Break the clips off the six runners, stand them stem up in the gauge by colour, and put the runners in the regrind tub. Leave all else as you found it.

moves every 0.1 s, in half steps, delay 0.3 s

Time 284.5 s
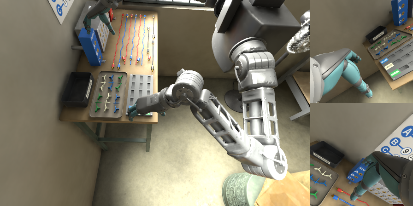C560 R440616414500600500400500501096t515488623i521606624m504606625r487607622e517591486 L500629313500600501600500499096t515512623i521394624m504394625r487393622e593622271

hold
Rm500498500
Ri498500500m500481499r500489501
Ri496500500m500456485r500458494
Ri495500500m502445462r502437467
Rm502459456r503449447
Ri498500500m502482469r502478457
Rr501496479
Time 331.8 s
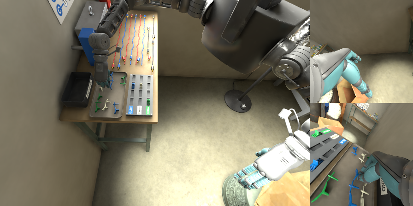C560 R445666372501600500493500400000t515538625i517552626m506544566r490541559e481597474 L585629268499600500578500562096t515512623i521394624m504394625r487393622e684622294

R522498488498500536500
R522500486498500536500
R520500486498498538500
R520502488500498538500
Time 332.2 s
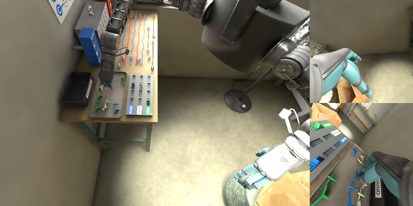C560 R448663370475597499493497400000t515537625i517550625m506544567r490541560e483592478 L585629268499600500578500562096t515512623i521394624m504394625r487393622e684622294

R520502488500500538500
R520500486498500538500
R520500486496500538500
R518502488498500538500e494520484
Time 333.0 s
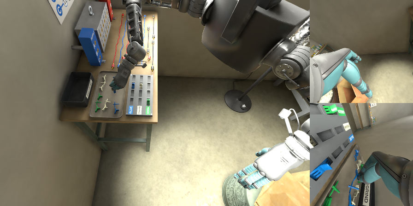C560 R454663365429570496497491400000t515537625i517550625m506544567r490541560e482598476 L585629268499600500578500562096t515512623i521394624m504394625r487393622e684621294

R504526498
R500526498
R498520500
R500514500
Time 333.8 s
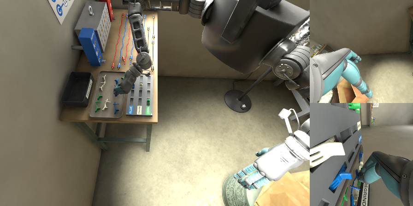C560 R456668363419559496498490400000t514538625i517550625m506544567r490541560e481604471 L585629268499600500578500562096t515512623i521394624m504394625r487393622e684621294

Rm500501498r500501498
R506496498t505512497i501495498m500500497
R506480498t505512496m500500497r500501498
R512462494500500498500m500501497e498476502
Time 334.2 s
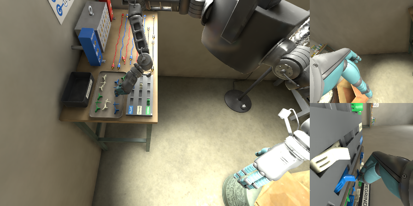C560 R457669363419558496498490401000t514538624i517551625m506544567r490542559e481605471 L584629268499600500578500562096t515512623i521394624m504394625r487393622e684621294

R524448486500500496500t503509497i500497499m500501499
R546454475500498492500t502506498i500499499m500500501r500500501
R568472461500498486500m500499503r500499502
R579486457500498484500t502508498m500499503
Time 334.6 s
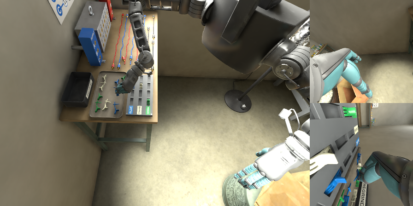C560 R459664362420559495498490401000t515538625i517551625m506545563r490543557e481603471 L585629268499600500578500562096t515512623i521394624m504394625r487393622e684621294

R574492461500498486500m500500503r500499502e493494448
R554498471500500490500e495494456
R530508482500500494500
R514512492
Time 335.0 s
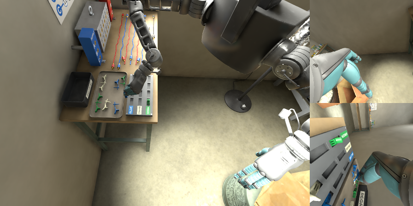C560 R475658354426567494499490400000t515538625i517551625m506544567r490542559e479600462 L585629268499600500578500562096t515512623i521394624m504394625r487393622e684621294

hold
R502504500
hold
hold
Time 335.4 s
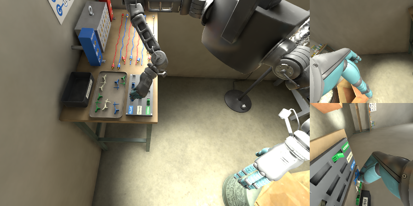C560 R479660351428569494498490400000t515538625i517551625m506544568r490542560e479600458 L585629268499600500578500562096t515512623i521394624m504394625r487393622e684621294

hold
R500504500500500506500
R500508500498502512500
R502512498498502518500
R502512498498502522500
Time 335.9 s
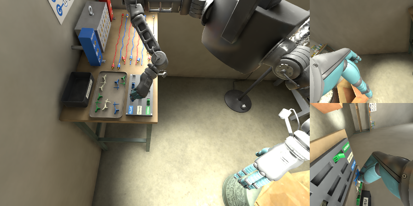C560 R479660351428569494499490400000t515538625i517551625m506544568r490542560e479600458 L585629268499600500578500562096t515512623i521394624m504394625r487393622e684621294

R502512498498502524500
R502512498496504524500
R502514498498504522500
R502514498498502522500
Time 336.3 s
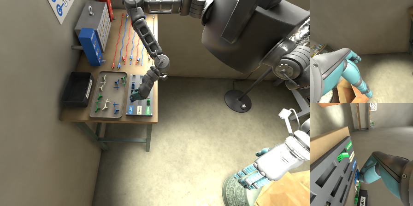C560 R479662351421560494499489401000t515538625i517551625m506544568r490542560e479603455 L585629268499600500578500562096t515512623i521394624m504394625r487393622e684621294

R498518500498502516500
R496522500498500510500e502510486
R496516500500500504500
R496512500
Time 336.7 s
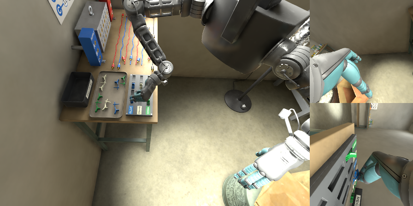C560 R479664351412547495499487401000t515538625i517551625m506544568r490542560e479608450 L585629268499600500578500562096t515512623i521394624m504394625r487393622e684621294

R494506500
R494506500
R498506500500500510500
R502510500500500518500
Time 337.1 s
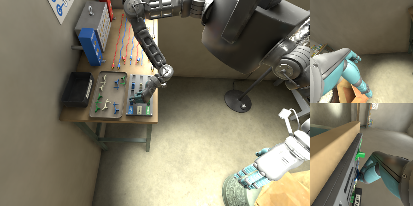C560 R478667351410543495499486401000t515538625i517551625m506544568r490542560e479609448 L585629268499600500578500562096t515512623i521394624m504394625r487393622e684621294

R502510500500500516500
Rt504509498i500498499
Rt505510497i501497498m500500499r500500499
Rt505511497i501496498m500500498r500501498
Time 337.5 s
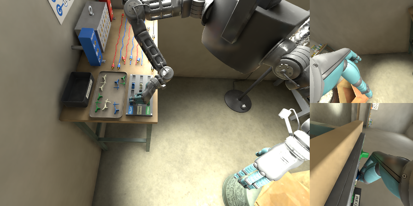C560 R478668351407537495500486401000t514538625i517551625m506544568r490542560e480611446 L585629268499600500578500562096t515512623i521394624m504394625r487393622e684621294

R498502500t505512496i501494498m500500497
R498490500500500496500m500500497r500501498
R498478500500500492500r500501498
R498476500500500486500t504510497i501496498
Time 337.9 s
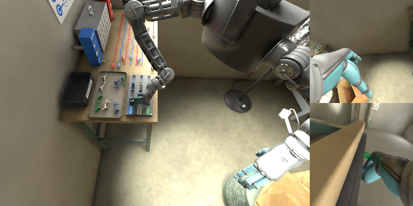C560 R478668351406534495500486401000t514538625i517551625m506544567r490542559e480611445 L585629268499600500578500562096t515512623i521394624m504394625r487393622e684621294

R500482502500500480500t502507498i500498499
R500486500500500476500t502506498i500499499m500500502r500499502e496478520
R502488500500500474500m500500503r500498503
R500488500500500476500t502508498
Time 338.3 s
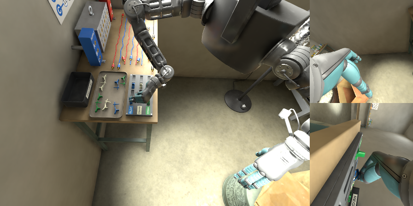C560 R478665351408539495500486401000t515539625i517551625m506544564r490543556e479609448 L585629268499600500578500562096t515512623i521394624m504394625r487393622e684621294

R500490500500500476500m500500502r500499502
R498488500500500476500
R500488500500500476500
R500492500500500480500
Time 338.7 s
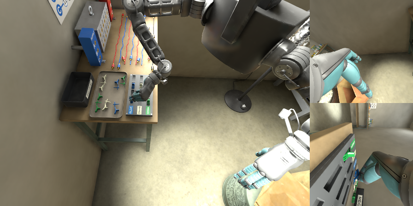C560 R478663351416554495497486401000t515538625i517551625m506544566r490542559e479606452 L585629268499600500578500562096t515512623i521394624m504394625r487393622e684621294

R500496500500500486500
R500496500
R500498500500502496500
R500500500
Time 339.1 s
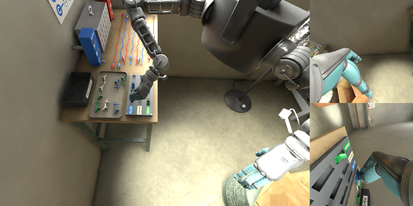C560 R479662351427568495495487401000t515538625i517551625m506544567r490541560e479603456 L585629268499600500578500562096t515512623i521394624m504394625r487393622e684621294

hold
hold
R500502502500498506500
R502504500500498512500
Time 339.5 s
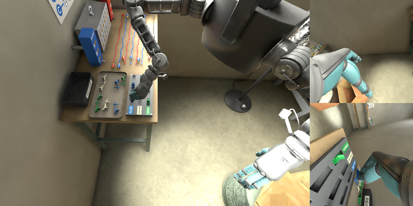C560 R479661351428570496494487401000t515538625i517551625m506544567r490541560e479603456 L585629268499600500578500562096t515512623i521394624m504394625r487393622e684621294

R502506500502498518500
R504508498502500522500e498504480
R502508500502500522500
R504508500502498522500
